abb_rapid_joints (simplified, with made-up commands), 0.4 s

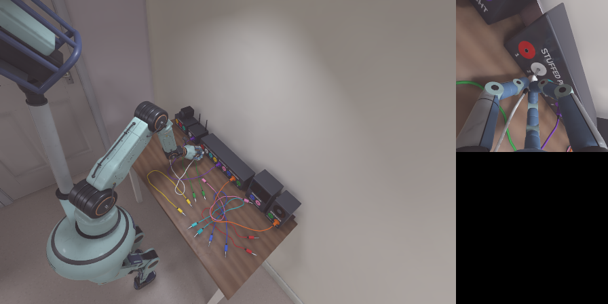R joints -18 44 114 29 -46 49, 603 127 860, 85 -6 -53, 21 -88 43, 5, tips 0 -14 146, 3 2 142, -12 9 147. Torso joints 269. Base. Camera -31 -554 1889, 56 41 -72, 72 -67 18
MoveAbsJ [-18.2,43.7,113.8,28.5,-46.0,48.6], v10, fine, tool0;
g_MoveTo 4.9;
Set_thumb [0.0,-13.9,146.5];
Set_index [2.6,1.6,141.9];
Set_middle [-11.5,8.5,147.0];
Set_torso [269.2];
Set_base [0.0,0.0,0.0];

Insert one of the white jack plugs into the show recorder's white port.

MoveAbsJ [-17.8,44.3,111.7,28.6,-44.7,47.8], v30, fine, tool0;
g_MoveTo 0.0;
Set_thumb [0.0,-2.5,140.3];
Set_index [-3.5,-2.3,137.9];
Set_middle [2.7,-2.4,137.1];
